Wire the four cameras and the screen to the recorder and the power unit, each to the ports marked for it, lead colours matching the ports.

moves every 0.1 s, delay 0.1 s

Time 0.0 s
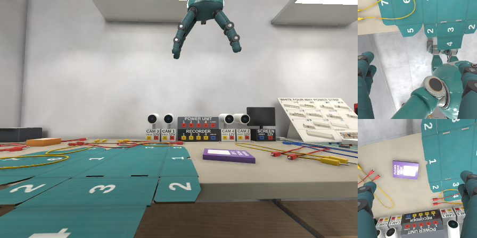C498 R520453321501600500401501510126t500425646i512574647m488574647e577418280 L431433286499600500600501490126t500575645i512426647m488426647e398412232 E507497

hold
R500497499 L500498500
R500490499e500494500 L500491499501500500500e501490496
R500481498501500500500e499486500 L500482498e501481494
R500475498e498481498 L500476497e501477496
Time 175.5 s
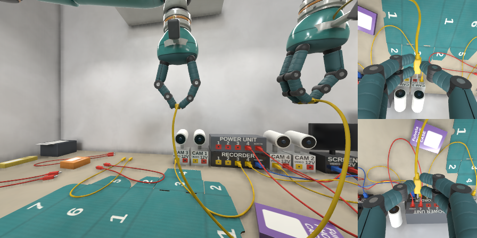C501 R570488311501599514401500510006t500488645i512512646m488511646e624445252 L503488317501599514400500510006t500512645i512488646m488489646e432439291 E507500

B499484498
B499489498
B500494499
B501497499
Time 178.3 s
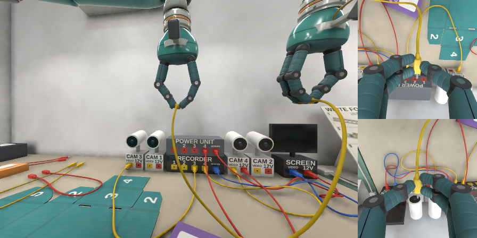C501 R570488311502599514401500510006t500488645i512512646m488511646e623445252 L503488317501599514400500510006t500512645i512488646m488489646e431439291 E507500

Rt500518491i500483492
hold
R500500500
R501507505 L501506506
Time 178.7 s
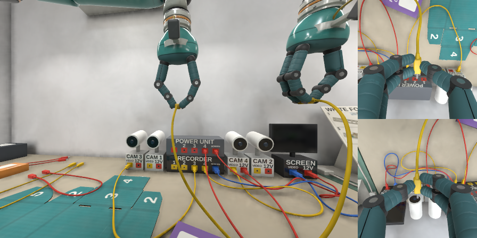C501 R570488311501599514401500510006t500488645i512512646m488511646e623445252 L503488317501599514400500510006t500512645i512488646m488489646e430439291 E507500

R502518511501500500500 L503514515
R504529518501499500500 L504524524t500482491i500518491
R505535524502499500500 L505530530500501500500
R505538526 L505534532
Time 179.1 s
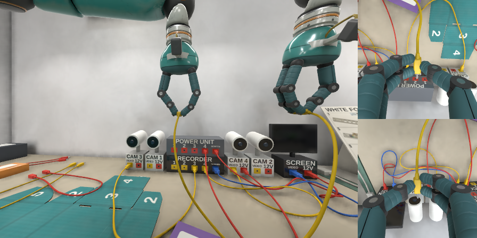C501 R571497317501599515400500509006t500488645i512511646m488511646e623450256 L504496325501599514401500510006t500512645i512488646m488489646e434445294 E507500

R505540525502499500500 L505535531
R505540525502499500500e496515511 L505536529e513519507
R505539525502499500500 L505538528
R504539525503499499500 L504539527501501499500
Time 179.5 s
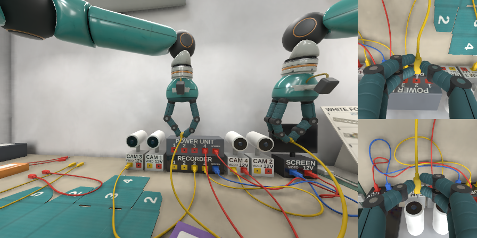C501 R573515328501599517400500508006t500488645i512511646m488511646e620458261 L506512339501599514401500511006t500512645i512489646m488489646e440455298 E507500

R505540524 L504539525
R505540524502500500500 L504540522
R504540524 L503542519
R503536520 L502539515e513521501
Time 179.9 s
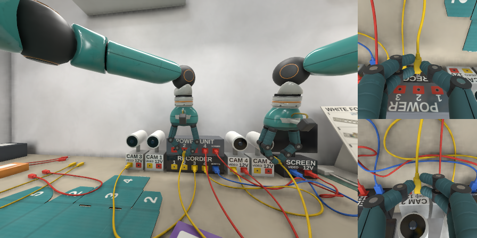C501 R575533339502598519400500507006t500488645i512511646m488511646e616468267 L508529350502599514401500512006t500512645i512489646m488489646e446467300 E507500

R503529516501500500500 L502532511e511516500
R502520511 L501522506
R501516506 L500516503
R500507504 L500507502
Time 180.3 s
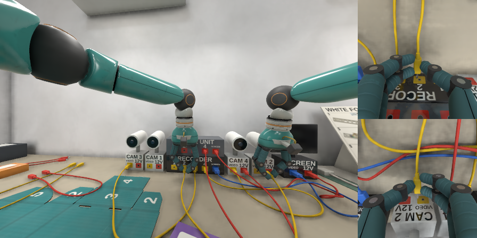C501 R576545345502598520400500507006t500488645i512511646m488511646e613473270 L508543354502599514401500512006t500512645i512489646m488489646e449473300 E507500

R500502501501500500500
L500500500
hold
hold
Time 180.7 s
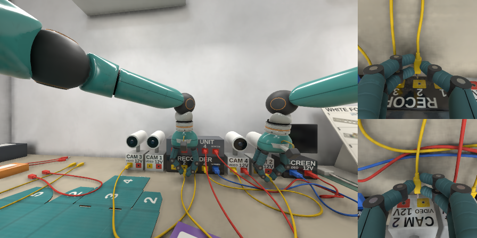C501 R576546346501598521400500507006t500488645i512511646m488511646e613474270 L508544355502599515401500512006t500512645i512489646m488489646e450474300 E507500

R497501502 L499500501
R492501504 L497500502500499500500
R492501504 L496500502
hold
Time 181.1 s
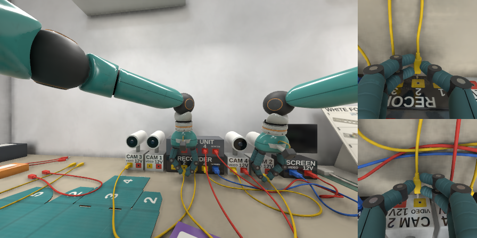C501 R574547347501598521400500507006t500488645i512511646m488511646e611474272 L507544355502599515401500511006t500512645i512489646m488489646e449474300 E507500

R500500500 L500500500
hold
hold
R500500502 L500500502
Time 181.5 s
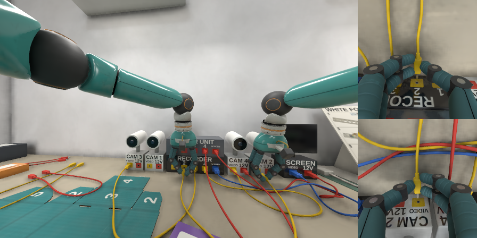C501 R574547347502598521400500507006t500488645i512511646m488511646e611474272 L507544355502599515401500511006t500512645i512489646m488489646e449474300 E507500

R500500504 L501500504
R501500505499499500500 L501500505
R502501506 L501501505
R501501506 L501501505
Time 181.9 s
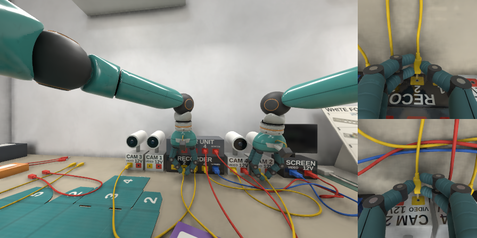C501 R574547349501598520400500507006t500488645i512511646m488511646e610475273 L508544357502599515401500511006t500512645i512489646m488489646e450474300 E507500

R500500505 L501500505
R500499505 L500499506
R501498506 L501499506
R501498506 L501500506
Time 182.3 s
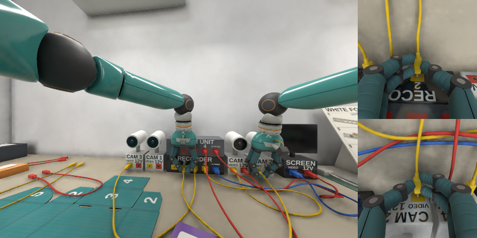C501 R574547351501598520400500506006t500488645i512511646m488511646e608475274 L508544359502599515401500511006t500512645i512489646m488489646e453475300 E507500

R501498507 L501499506
R501498507 L501499507
R501498506
hold
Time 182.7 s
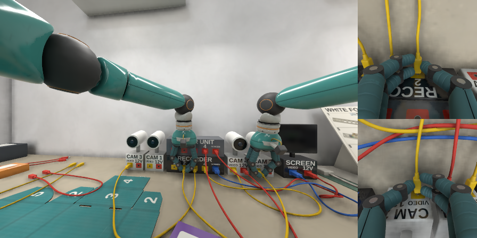C501 R575546352501598519400500506006t500488645i512511646m488511646e607476275 L508543361502599514401500511006t500512645i512489646m488489646e455476300 E507500

L501500504t500481491i500516492
hold
Rt500516493i500486494m500487494 Lt500483493i500514494m500513495
R500499502t500507498i500494498m500494498 L501500502t500493497i500506498m500506498
R500500500500500500500t500499500i500501500m500501500e501495499 L501500500501500500500t500501500i500499500m500499500
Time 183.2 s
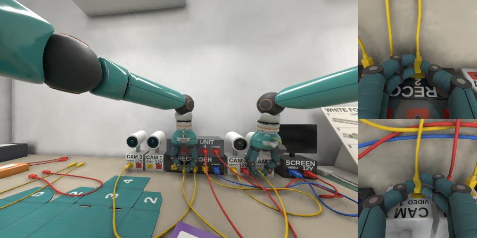C501 R575546353501598519400500506006t500488645i512511646m488511646e606476276 L508543361502599514401500511006t500512645i512489646m488489646e456476300 E507500

Rt500498500i500502500m500502500 L500500500t500502500i500498500m500498500
R501500500501500500500t500497499i500503500m500503500 L500500500501500500500t500502500i500497500m500497500
R501501499502500500500t500497500i500503500m500503500 L499501499503500500500t500503500i500496500m500496500
R501502498502501500500t500498500 L499502498505499500500i500497500
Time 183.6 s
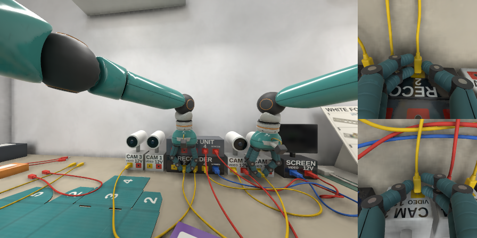C501 R575546352501598520400500506012t500485645i512514646m488514647e607474275 L508543361501599516401500511012t500515646i512486646m488487647e454475300 E507500

R500503497502502500500 L498503497505499499500t500503500i500499500m500497500
R501503498503502500500t500499500i500501500m500502500 L498504496506499499500i500499501m500497500
Rt500498500i500501500
R501500499501501500500i500502500 L500501498502500500500
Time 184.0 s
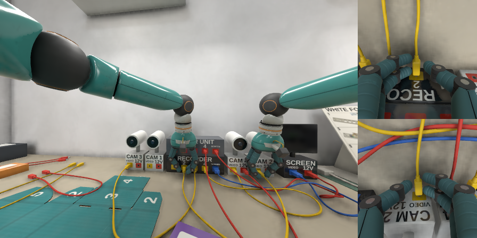C501 R575547351502597524400500509016t500483645i512516646m488516647e609475273 L507545359502597524400500509018t500518646i512484646m488483647e448474300 E507500

Li500499500
L500500500
Rt500502500i500498500m500497500 Lt500497500i500503500m500502500
R500501500500499499500t500504500i500496500m500495500 L500500501499499500500t500494500i500505500m500505500
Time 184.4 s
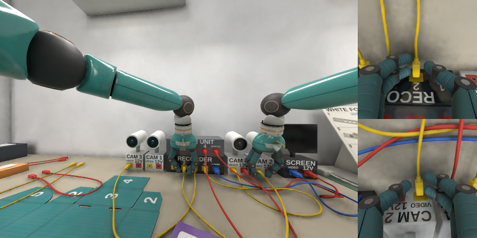C501 R575547351502597524400500509018t500482645i512518646m488517647e610475273 L507545359502597525400500510019t500519646i512483647m488483647e448474300 E507500

R500501501500498499500t500504500m500495500 L500499501498497500500i500505500
R500501501500498500500t500504501i500496501m500500499 Lt500494500i500505500m500505500
Rt500504500i500496500m500501499 Lt500494500i500506500m500499500
R500499500499501500500t500505500i500495500m500501500 L499500501499501500500t500496499i500503499m500503499
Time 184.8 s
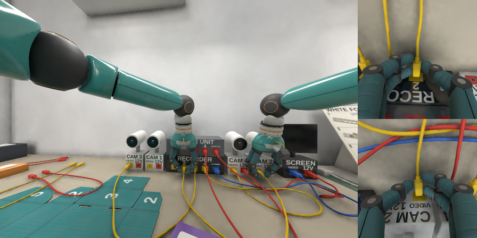C501 R575547351502597524400500507011t500486645i512514646m488515647e609475273 L508544359502597523400500507010t500513646i512487647m488486647e449474300 E507500

R500498501498502500500t500506500i500500499 L499499501499502500500t500485493i500512495m500513495
R500499502t500504498i500496498m500498499 L500499502499502500500t500476485i500520489m500522490
R500499504t500515492i500487494m500488495 L500500504t500471481i500525487m500525487
R500499507t500524485i500477490m500480491 L500500508
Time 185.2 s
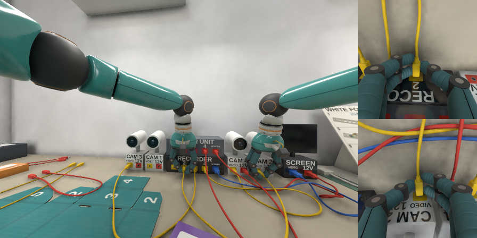C501 R575547352502597522400500509008t500489646i512514647m488516646e608475274 L507544360502598521400500510005t500510645i512488647m488487647e450475300 E507500

R501499511t500528482i500474488m500477490 L500499511i500525487m500525487
R501499514 L500499514t500473483
R501499514501501500500 L501500515
R501499511i500474487
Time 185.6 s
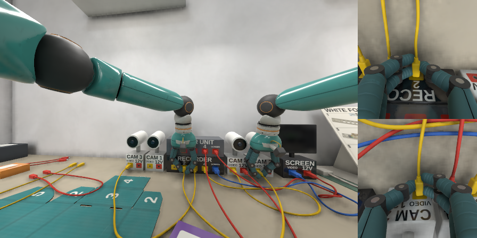C501 R575547354503598521400501509005t500491644i512513646m488514646e606476277 L508545362502598520401500510005t500510645i512488646m488488646e453476301 E507500

Ri500476488
R501499508 L500499509
R501499504 L500499505
R500499502 L500499503e496493501
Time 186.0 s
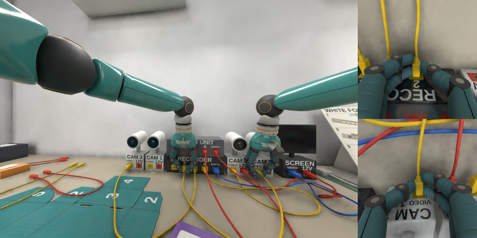C500 R575547354503598521400501509005t500491644i512513646m488514646e606476277 L508545362502598521401500510005t500510645i512489646m488488646e452476301 E507500

R500499500 L500499502
R500499500 L500499501
hold
Lt500472482i500523488m500525488
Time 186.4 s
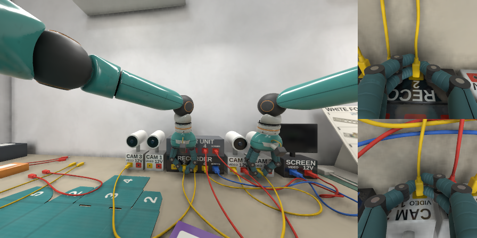C501 R575547353503597522400501509005t500491644i512513646m488514646e607475275 L507544360502598521400500510005t500510644i512489646m488488646e450474300 E507500

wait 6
R499498500t500517491i500485494m500486494 Lt500482491i500515494m500516494
R499498498t500503499i500497499m500497499 L500498500t500497499i500503499m500503499
R498493495500499500500t500499500i500501500m500501500 L499494497t500501500i500499500m500499500
R496487492500498500500t500498500i500503500m500503500 L498489494500498500500t500502500i500498500m500498500
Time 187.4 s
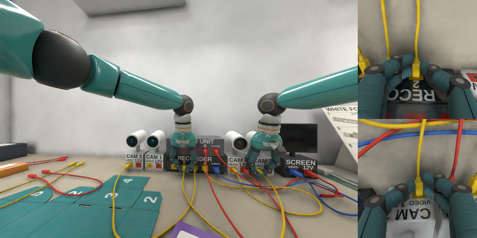C501 R575546352503597522400501509008t500489645i512513646m488515646e608474274 L507543360502598522400500510008t500511645i512488647m488486647e449473300 E507500

R489480486499494500500t500497499i500504500m500504500 L495482489500495500500t500503499i500497499m500497499
R480477481498489500500t500497499i500504500 L491477485499491500500t500506500i500495500m500496499
R471477478498484500500t500494500i500503500m500501500e502484497 L484476481498485500500t500506500i500495500m500497500
R464476478497479501500t500495501i500502500 L479475479497480499500t500505501
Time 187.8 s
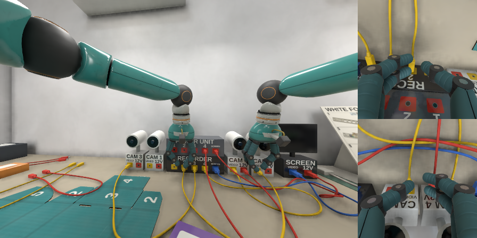C501 R566536345499598521400501493015t500485644i512517646m488518646e610469272 L503535354499598521400500495017t500516645i512484647m488482646e443466300 E507500

R458478477496476500500t500496501 L475476477497476499500
R455481477496475500500t500497501m500501500 L473479477497474500500
R455482479497474499500m500501500 L472481478497473499500t500501500e475482494
R455484479497473499500 L472482479497472498500
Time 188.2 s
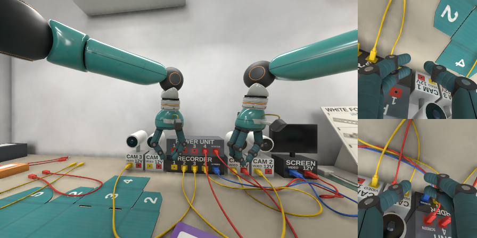C501 R547527334493599514410500456020t500481645i512518646m488519646e606465275 L492525343495599515409502458020t500519645i512482647m488482647e430458297 E507500

R453486479496473499500e477492513 L472484480497471498500
R452486480496473499500e473491514 L472485481497471498500
R452487481497472498500 L472486481497472498500
R453489481498473498500 L472488481498473498500
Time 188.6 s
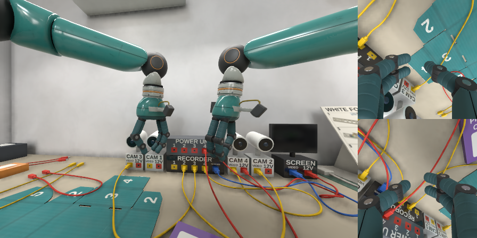C501 R529522326491599506432498426021t500481646i512518646m488519646e598462279 L481519335493599509432502427021t500519645i512482647m488482647e421454294 E507500

R461491485498478498500 L477490485499478498500
R471493489498483499500 L483493489499483499500
R485496494499491500500 L492496494499491499500
hold
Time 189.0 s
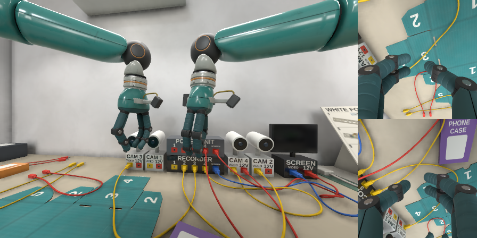C501 R514518319492600501458497409021t500481646i512518646m488519646e585461284 L472516329494600506457502410021t500519645i512482647m488482647e411451289 E507500

hold
hold
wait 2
R500501500
hold
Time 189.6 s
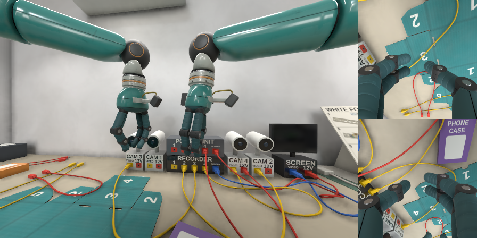C501 R513518319492600501458497409021t500481646i512518646m488519646e584461284 L472515328494600505458502409021t500519645i512482647m488482647e410451289 E507500

hold
hold
B497503500
B491509502
B483517503
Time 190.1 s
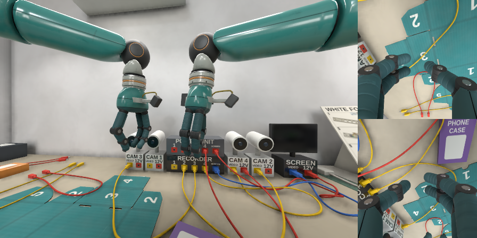C501 R513518319492600501458497409021t500481646i512518646m488519646e583461283 L472515328494600505458502409021t500519645i512482647m488482647e409451287 E507500

L497499498500499500500 B476523504
B475524504
L499500499 B479520504
B488512502
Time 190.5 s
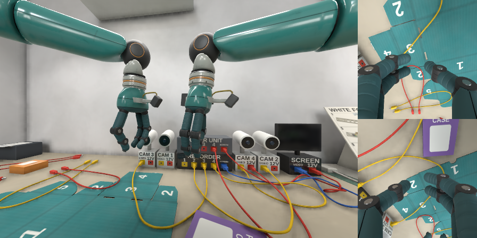C501 R513518319492600501458498409021t500481646i512518646m488519646e584461284 L472515329494600505458502409021t500519645i512482647m488482647e410451288 E507500

B496506501
B498507501
B495514503
B492523504
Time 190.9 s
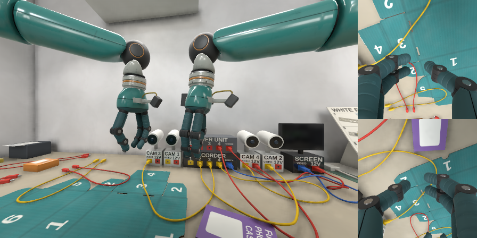C501 R513518319492600501458497409021t500481646i512518646m488519646e584461284 L472515328494600505458502409021t500519645i512482647m488482647e410451288 E507500

B490527504
B490527504
R501501501 B491523504
B494515503
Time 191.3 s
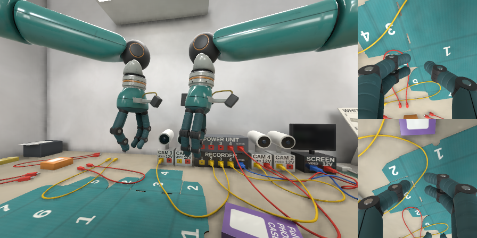C501 R513518319492600501458497409021t500481646i512518646m488519646e584461284 L472515329494600505458502409021t500519645i512482647m488482647e410451288 E507500

B498506501
R502500500500500500500 B500503501
B500506501
B500513502
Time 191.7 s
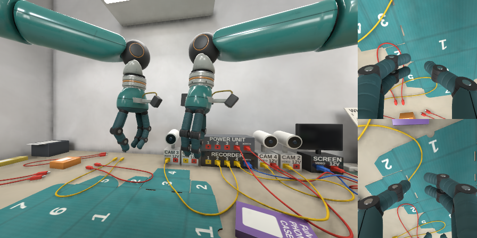C501 R513518319492600501458497409021t500481646i512518646m488519646e583461284 L472515328494600505458502409021t500519645i512482647m488482647e409451289 E507500

B501519503
B501524505
B501528505
B500531505
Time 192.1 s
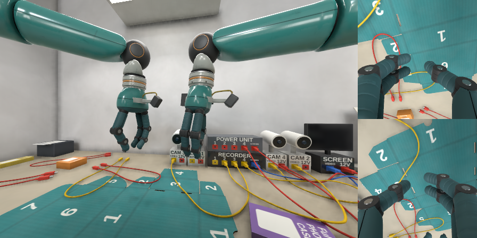C501 R513518319492600501458497409021t500481646i512518646m488519646e582461285 L472515329494600505458502409021t500519645i512482647m488482647e409451289 E507500

B500533506
B501535507
B501535506
B501535506
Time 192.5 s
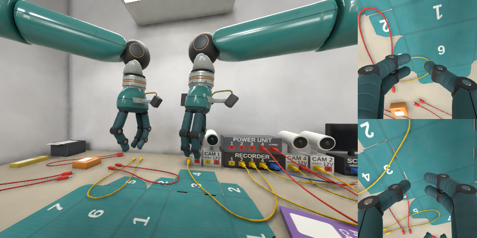C501 R513518319492600501458498409021t500481646i512518646m488519646e582461285 L472515329494600505458502409021t500519645i512482647m488482647e408451289 E507500

B501534506
B500531506
B500528505
R501500500 B501524504
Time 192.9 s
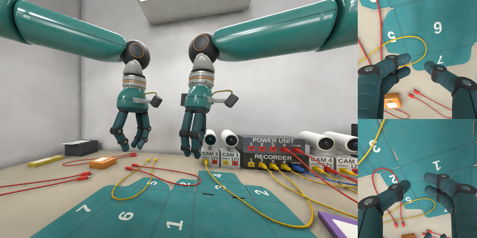C501 R513518319492600501458497409021t500481646i512518646m488519646e583461284 L472515329494600505458502409021t500519645i512482647m488482647e409451289 E507500

B501520503
B500516503
B500510502
B500504501
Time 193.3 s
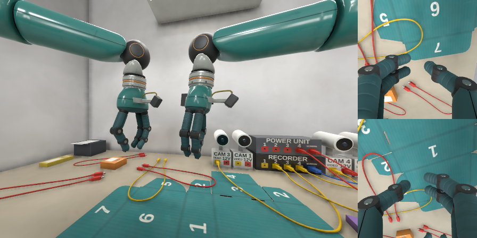C501 R513518319492600501458497409021t500481646i512518646m488519646e584461284 L472515329494600505458502409021t500519645i512482647m488482647e410451289 E507500

B501503501
B504509502
B507516503
B510523504
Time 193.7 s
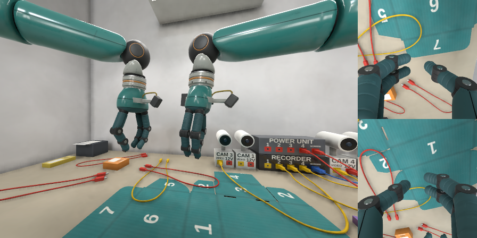C501 R513518320492600501458497409021t500481646i512518646m488519646e582461285 L472515328494600505458502409021t500519645i512482647m488482647e408451290 E507500

B512528505
B514532505
B514533506
B513531506
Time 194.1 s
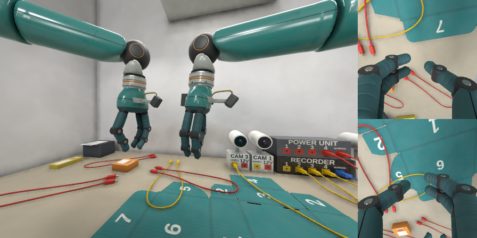C501 R513518319492600501458497409021t500481646i512518646m488519646e582461285 L472515329494600505458502409021t500519645i512482647m488482647e408451289 E507500

B512528505
B511524504
B508518503
B505512502
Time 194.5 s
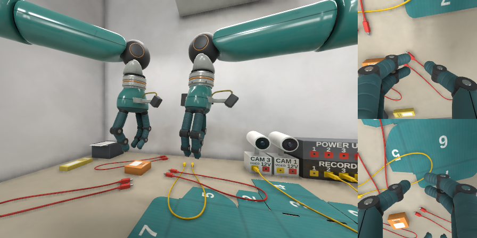C501 R513518319492600501458497409021t500481646i512518646m488519646e584461285 L472515329494600505458502409021t500519645i512482647m488482647e410451289 E507500

B503505501
B508506502
B520512503
B533520504
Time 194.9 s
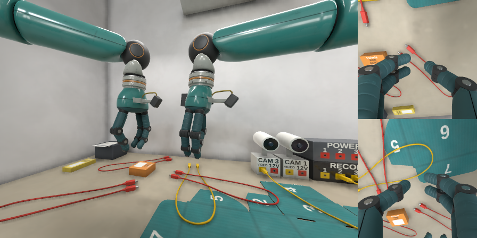C500 R513518319492600501458498409021t500481646i512518646m488519646e584461285 L472515329494600505458502409021t500519645i512482647m488482647e410451289 E507500

B538524505
B535522504
B524515503
hold
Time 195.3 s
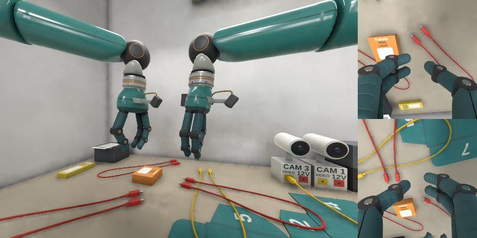C501 R513519319492600500458497409021t500481646i512518646m488519646e585461283 L472516328494600504458502409021t500519645i512482647m488482647e411451288 E507500

hold
hold
hold
hold
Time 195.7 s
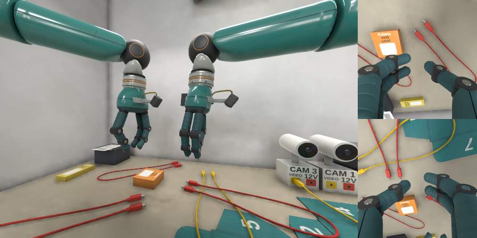C501 R513518319492600501458498409021t500481646i512518646m488519646e584461285 L472515329494600505458502409021t500519645i512482647m488482647e410451289 E507500

hold
hold
R501499501
R501500513
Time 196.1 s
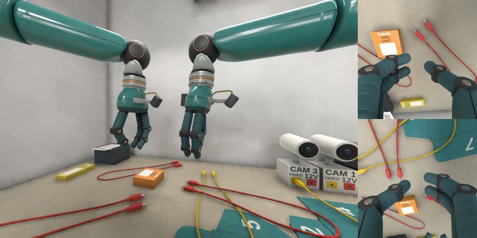C501 R513518319492600501458497409021t500481646i512518646m488519646e584461284 L472515328494600505458502409021t500519645i512482647m488482647e410451289 E507500

R502500526
R504499538
R505498544
R504499540501499500500
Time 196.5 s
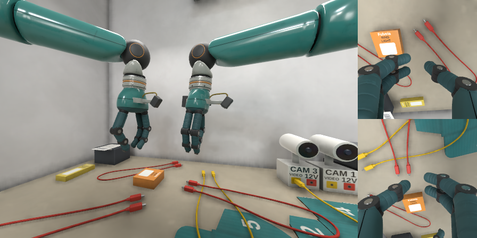C501 R515518332492600500458497409021t500481646i512518646m488519646e576463286 L472515329494600505458502409021t500519645i512482647m488482647e410451289 E507500

R503499530
R502499516
hold
hold
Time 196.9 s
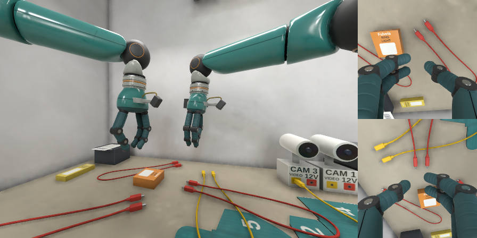C501 R516518343492600501459497409021t500481646i512518646m488519646e570464287 L472515329494600505458502409021t500519645i512482647m488482647e410451289 E507500

hold
R500514501
R500529501500501501500e503512501
R500543501e503519501
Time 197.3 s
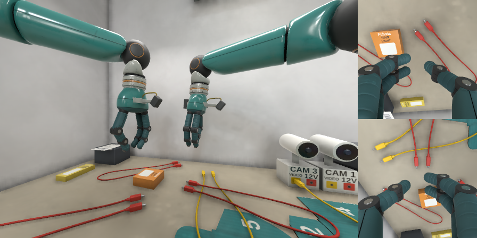C501 R516520343492600501459498409021t500481646i512518646m488519646e571465288 L472515329494600505458502409021t500519645i512482647m488482647e410451289 E507500

R500548501500501500500e501524501
R499547500e499525501
R500539500
R500527501
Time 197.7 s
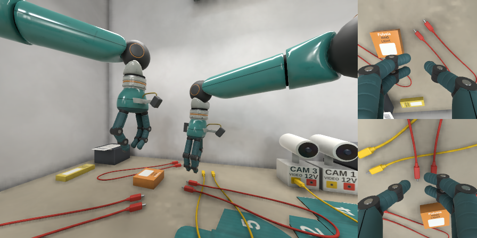C501 R515542343492600501458497409021t500481646i512518646m488519646e571477288 L472515329494600505458502409021t500519645i512482647m488482647e410451289 E507500

R500519500
R500512500
R500507500 L500501500
hold
